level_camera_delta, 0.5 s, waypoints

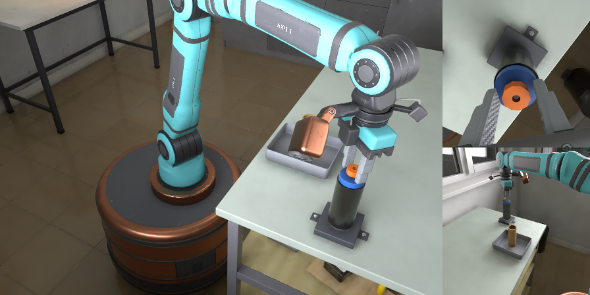R 259 514 579, 0 100 1, 27 1 -96, 39. Camera 686, 0 62 78, 100 1 0

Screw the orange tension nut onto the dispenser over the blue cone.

R500500501500354499500
